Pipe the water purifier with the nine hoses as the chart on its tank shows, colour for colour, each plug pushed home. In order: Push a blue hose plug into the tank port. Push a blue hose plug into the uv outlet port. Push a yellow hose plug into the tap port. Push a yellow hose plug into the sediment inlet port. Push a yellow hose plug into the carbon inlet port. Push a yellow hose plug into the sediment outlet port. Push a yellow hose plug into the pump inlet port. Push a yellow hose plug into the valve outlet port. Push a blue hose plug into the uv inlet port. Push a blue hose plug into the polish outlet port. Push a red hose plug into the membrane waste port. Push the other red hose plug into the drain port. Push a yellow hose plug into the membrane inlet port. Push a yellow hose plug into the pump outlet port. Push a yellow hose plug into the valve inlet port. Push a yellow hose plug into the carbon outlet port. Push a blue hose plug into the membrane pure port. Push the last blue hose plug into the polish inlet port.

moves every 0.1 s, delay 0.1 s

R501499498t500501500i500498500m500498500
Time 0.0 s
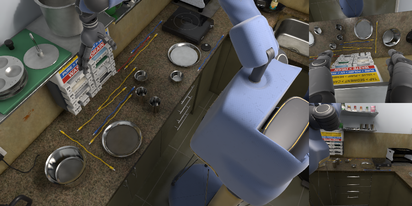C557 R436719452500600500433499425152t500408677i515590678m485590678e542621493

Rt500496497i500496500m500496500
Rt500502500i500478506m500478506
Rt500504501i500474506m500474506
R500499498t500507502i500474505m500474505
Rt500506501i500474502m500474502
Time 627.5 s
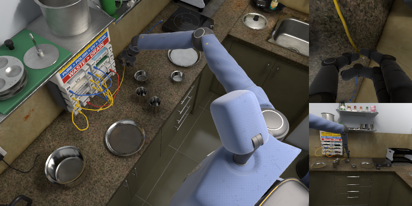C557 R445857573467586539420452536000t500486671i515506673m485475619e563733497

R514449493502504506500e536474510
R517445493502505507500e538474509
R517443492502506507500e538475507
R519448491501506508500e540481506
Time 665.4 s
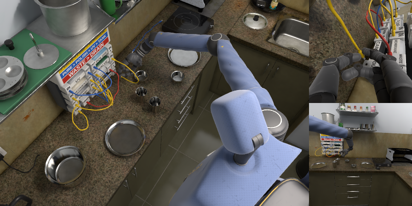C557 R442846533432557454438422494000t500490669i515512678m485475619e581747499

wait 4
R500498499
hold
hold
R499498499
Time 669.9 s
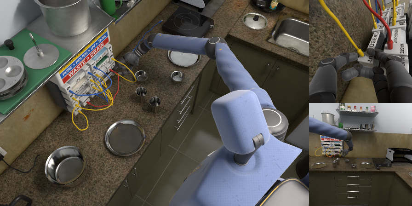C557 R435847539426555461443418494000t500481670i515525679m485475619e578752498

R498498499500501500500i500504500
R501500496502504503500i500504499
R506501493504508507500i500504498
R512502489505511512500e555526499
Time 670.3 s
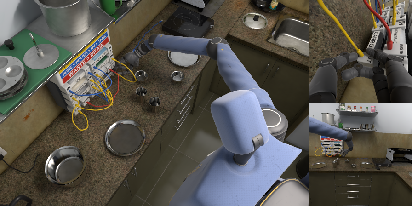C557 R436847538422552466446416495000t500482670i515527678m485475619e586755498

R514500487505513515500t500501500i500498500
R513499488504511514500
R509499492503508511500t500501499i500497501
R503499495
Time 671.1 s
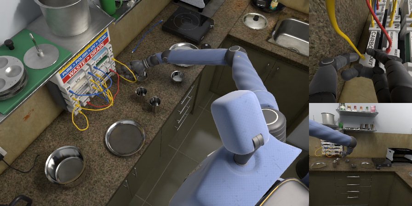C557 R440847535409537483463407497000t500483669i515525678m485475619e608766496

hold
hold
Rt500515498i500481495
Ri500479492
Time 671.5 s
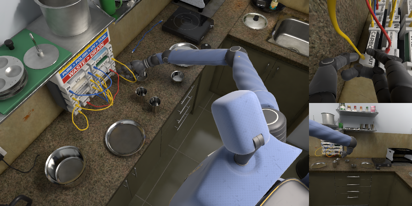C557 R441847535409537483463407497000t500486669i515521677m485475619e608767496

Rt500512499i500479492
Rt500505500i500486494
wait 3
Rt500504498
hold
hold
R495498503
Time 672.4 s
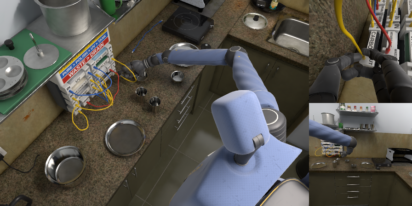C557 R441847535409537483463407497000t500493670i515510675m485475619e608767496

R489499506
R486499507
R484497507t500511493
R484496508t500515491i500485493
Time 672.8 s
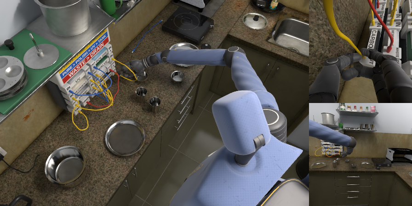C557 R439848536409537482463407497000t500492669i515507672m485475619e604767496

R484496508501501501500t500519490i500482492
R484496508t500524487
R486496508t500526485
R491495504i500483493
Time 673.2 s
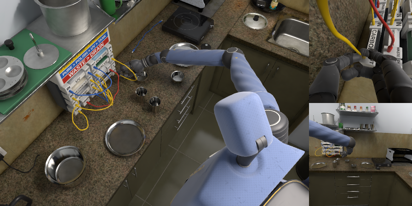C557 R439848537409537482463407496000t500492668i515506671m485475619e603768495

R497494500
R499494499
R500494498t500506498i500484494
Rt500506497i500483493
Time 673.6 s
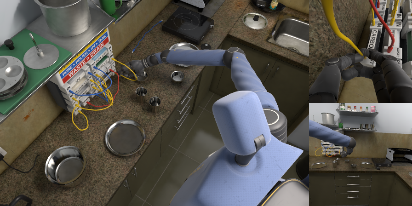C557 R439848536409537482463407496000t500498666i515507672m485475619e606768496

Rt500507495i500482492
Rt500510493i500480489
Rt500512492i500486492
Rt500514491i500491495
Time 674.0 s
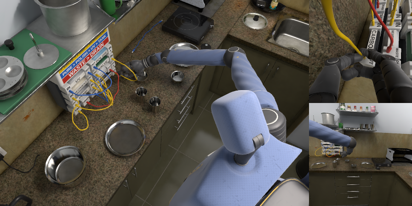C557 R439848536409537483463407496000t500495667i515504672m485475619e606768496

R494496502t500516490i500493496
R490496504t500517489
R487496506t500519488i500490495
R484495508t500520487i500483492
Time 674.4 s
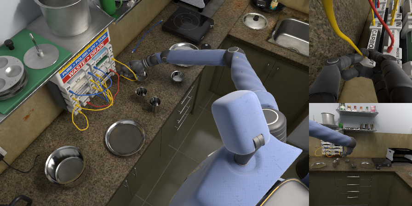C557 R439848536409537483463407496000t500497666i515506671m485475619e604768495

R483495509t500521486
R483495510t500522486e480498501
R483494510t500523485i500484494e482498501
Rt500524484i500484495
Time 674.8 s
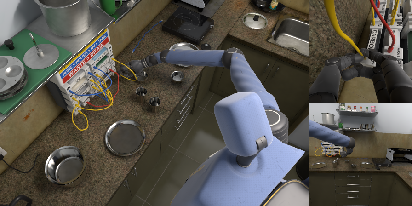C557 R437849536409537482463407496000t500497665i515506670m485475619e601768495

hold
hold
R493492505
R500492501
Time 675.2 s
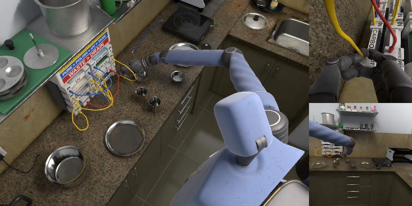C557 R438849536409537482463407496000t500498666i515506672m485475619e602768496

R502492499t500500502i500489496
R503492497t500501500i500482492
Rt500502497i500481490
Rt500505495i500486493
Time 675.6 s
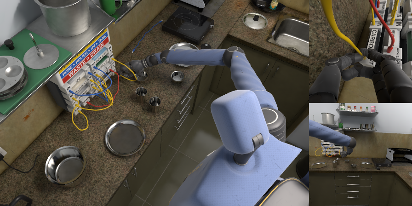C557 R439848536409537483463407496000t500495668i515504673m485475619e605767496

Rt500507494i500492495
Rt500510493i500494496
Rt500503495i500513506
Rt500498497i500518505
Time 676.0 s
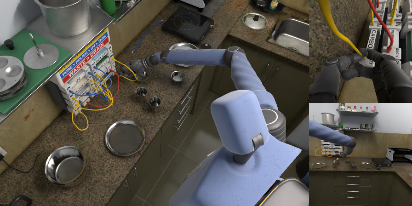C557 R438848536409537483463407496000t500495667i515504673m485475619e606767496

Rt500494498i500518505
R501496499t500497502i500518504
Rt500499504i500513502
hold
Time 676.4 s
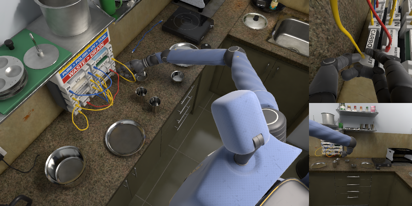C557 R439847536408537483463407496000t500490667i515524678m485475619e606767496

Rt500500502
hold
hold
hold
